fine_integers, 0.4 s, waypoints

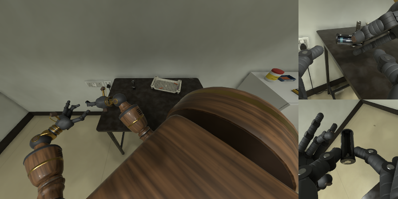R 681 -100 153, 78 50 -38, 21 -77 -60, 14, tips 0 -18 144, 23 87 141, 0 14 146, -23 79 145. L 687 -39 150, 26 -96 0, -96 -26 0, 76, tips 0 48 145, 23 -102 130, 0 -46 147, -23 -102 130. Camera 106 -56 671, 47 -48 -74, -71 -70 0
68108,-9963,15251,-21635,1442,-11697,1427,0,-1769,14418,2303,8720,14123,0,1428,14575,-2303,7880,14498,68673,-3873,15017,14069,-10732,13992,7611,0,4803,14510,2303,-10229,12953,0,-4578,14664,-2303,-10228,12953

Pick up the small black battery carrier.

68058,-9742,15340,-21372,1699,-11590,25,0,-484,13911,2303,8901,14037,0,-776,13575,-2303,7873,14504,68677,-3865,15012,14118,-10815,14024,7720,0,4898,14453,2303,-10177,12967,0,-4584,14669,-2303,-10177,12967
